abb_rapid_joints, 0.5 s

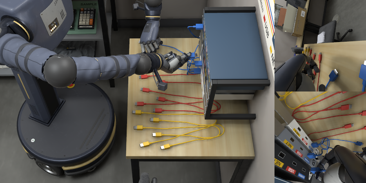R joints 115 16 -131 95 17 1 -70, 618 89 191, 56 82 6, -11 14 -98, 0, tips 15 39 123, 16 58 125, 6 46 63, -10 42 56, -22 42 51. L joints 77 68 -96 122 90 -32 -63, 456 163 44, 49 -9 -87, 18 98 0, 19, tips 17 -23 106, 17 -70 107, 6 -44 74, -10 -41 66, -21 -39 59. Torso joints 646. Camera 886 -827 1394, -26 49 -84, 90 43 -3
T_ROB_R: MoveAbsJ [114.6,16.3,-131.5,94.7,17.1,0.8,-70.4], vmax, fine, tool0;
T_ROB_R: g_MoveTo 0.0;
T_ROB_R: Set_thumb [14.6,39.0,123.5];
T_ROB_R: Set_index [16.4,58.3,125.2];
T_ROB_R: Set_middle [6.2,45.7,63.2];
T_ROB_R: Set_ring [-10.1,42.0,56.2];
T_ROB_R: Set_little [-21.7,41.6,50.8];
T_ROB_L: MoveAbsJ [76.5,67.7,-95.6,122.4,89.9,-32.5,-63.1], vmax, fine, tool0;
T_ROB_L: g_MoveTo 18.8;
T_ROB_L: Set_thumb [16.7,-23.0,106.3];
T_ROB_L: Set_index [16.9,-70.0,107.3];
T_ROB_L: Set_middle [6.2,-43.6,74.1];
T_ROB_L: Set_ring [-10.1,-40.6,66.3];
T_ROB_L: Set_little [-21.1,-39.4,59.5];
Set_torso [646.0];

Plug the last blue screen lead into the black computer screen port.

T_ROB_R: MoveAbsJ [115.4,13.8,-132.4,92.9,19.9,-0.2,-67.2], vmax, fine, tool0;
T_ROB_R: g_MoveTo 0.5;
T_ROB_R: Set_thumb [19.0,69.9,107.0];
T_ROB_R: Set_index [22.3,25.5,107.4];
T_ROB_R: Set_middle [6.2,45.6,63.0];
T_ROB_R: Set_ring [-10.5,41.7,56.5];
T_ROB_R: Set_little [-21.1,41.1,51.1];
T_ROB_L: MoveAbsJ [76.5,67.8,-95.6,122.4,90.1,-32.4,-63.3], vmax, fine, tool0;
T_ROB_L: g_MoveTo 19.1;
T_ROB_L: Set_index [16.9,-70.1,107.3];
T_ROB_L: Set_middle [6.2,-43.7,73.6];
T_ROB_L: Set_ring [-10.2,-40.8,65.7];
T_ROB_L: Set_little [-20.8,-39.5,59.6];
